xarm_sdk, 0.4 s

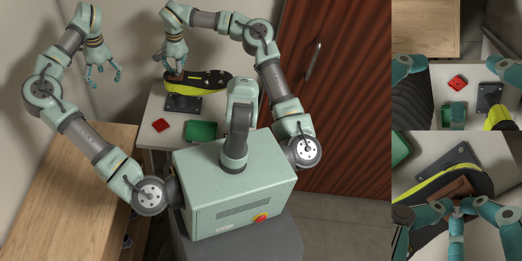R 556 2 191, 0 0 -100, 100 1 0, 9, tips 0 -13 146, 11 6 146, -11 6 146. L 541 263 244, 0 0 -100, 100 8 0, 72, tips 0 44 146, 38 -22 147, -38 -21 147. Base. Camera -370 238 1069, 57 -20 -79, -31 -95 1
right.set_servo_cartesian([556.0, 2.0, 191.4, -179.8, 0.1, 90.5])
right.set_gripper_position(56)
right.move_thumb(0.0, -12.7, 145.8)
right.move_index(11.2, 6.1, 146.2)
right.move_middle(-11.1, 5.8, 146.4)
left.set_servo_cartesian([540.8, 262.9, 244.3, 179.9, -0.1, 94.8])
left.set_gripper_position(428)
left.move_thumb(0.0, 44.1, 146.5)
left.move_index(37.9, -21.6, 146.9)
left.move_middle(-37.9, -21.4, 146.9)
base.move(0.0, 0.0, 0.0)

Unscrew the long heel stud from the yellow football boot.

right.set_servo_cartesian([555.8, 1.8, 195.2, -179.9, 0.1, 90.1])
right.set_gripper_position(106)
right.move_thumb(0.0, -17.9, 145.9)
right.move_index(14.0, 8.2, 146.5)
right.move_middle(-15.4, 8.6, 146.1)
left.set_servo_cartesian([540.6, 262.7, 244.4, 179.9, -0.1, 94.8])
left.set_gripper_position(429)
left.move_thumb(0.0, 44.6, 146.5)
left.move_index(38.3, -21.6, 147.0)
left.move_middle(-38.3, -21.5, 147.0)
base.move(-0.2, 0.1, 0.0)
